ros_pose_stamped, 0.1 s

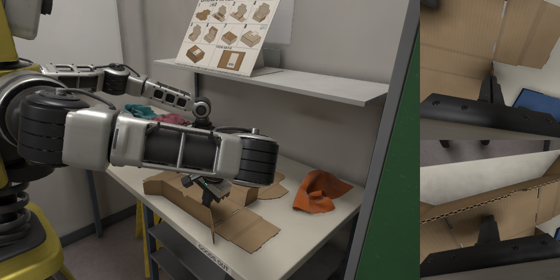R 447 -86 19, 6 31 -95, -7 95 31, 0. L 559 62 63, 1 0 -100, -4 100 0, 2. Base. Camera -51 -666 550, 61 69 -39, 75 -66 0
right_pose: {position: {x: 0.4475, y: -0.0862, z: 0.0194}, orientation: {x: -0.030, y: 0.987, z: 0.156, w: 0.034}}
right_gripper: {position: 0.0000}
left_pose: {position: {x: 0.5593, y: 0.0615, z: 0.0628}, orientation: {x: -0.021, y: 1.000, z: 0.000, w: 0.004}}
left_gripper: {position: 0.0021}
base: {forward: 0.0000, left: 0.0000, turn_left: 0.000}

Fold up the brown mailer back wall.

right_pose: {position: {x: 0.4474, y: -0.0862, z: 0.0094}, orientation: {x: -0.029, y: 0.987, z: 0.156, w: 0.035}}
right_gripper: {position: 0.0003}
left_pose: {position: {x: 0.5582, y: 0.0613, z: 0.0638}, orientation: {x: -0.021, y: 1.000, z: 0.001, w: 0.008}}
left_gripper: {position: 0.0044}
base: {forward: 0.0001, left: 0.0000, turn_left: 0.000}
